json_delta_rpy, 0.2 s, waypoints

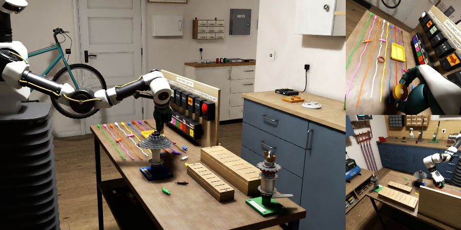R 625 -232 124, -2 0 -100, 30 95 0, 36, tips 15 22 124, 24 72 125, 6 72 125, -10 42 56, -22 42 51. Base. Camera 329 -1698 581, 23 94 -25, 97 -24 1

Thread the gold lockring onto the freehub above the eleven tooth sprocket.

{"arm": {"position": {"x": -7.0, "y": -47.6, "z": 31.9}, "rotation": {"roll": 0.1, "pitch": 0.8, "yaw": 1.0}, "grip": 0.22, "thumb": {"thumb_x": 0.7, "thumb_y": 6.9, "thumb_z": -1.2}, "index": {"index_x": 0.0, "index_y": -3.5, "index_z": -0.3}, "middle": {"middle_x": 0.0, "middle_y": -2.3, "middle_z": -0.5}, "ring": {"ring_x": -0.4, "ring_y": -0.5, "ring_z": 0.5}, "little": {"little_x": 0.5, "little_y": -0.4, "little_z": 0.3}}, "base": {"forward": -0.1, "left": -0.2, "turn_left": 0.0}}
